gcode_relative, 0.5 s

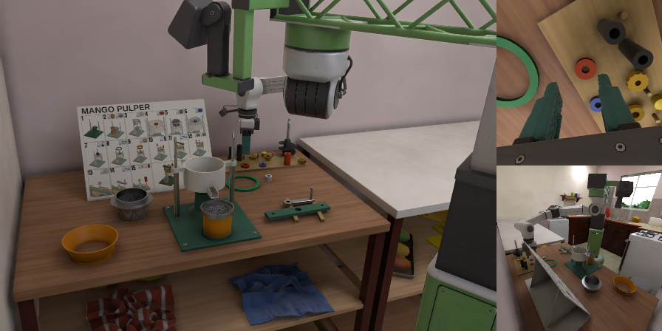R 783 -361 83, -1 1 -100, 63 -78 -1, 42. Base. Camera -175 910 703, 55 -74 -40, -79 -61 4

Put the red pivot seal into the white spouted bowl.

G91 G1 X1.2 Y-4.2 Z-22.7 A-0.2 B0.1 C-0.2 S42.3
